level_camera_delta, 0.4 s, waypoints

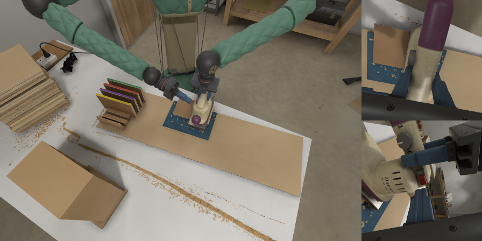R 16 696 500, 82 23 -53, 19 -97 -12, 0. L 88 709 531, 1 100 -1, 94 -1 -34, 34. Base. Camera 1669, -3 87 49, 100 3 0

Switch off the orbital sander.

R491500503 L491505505501500501490 B500500500
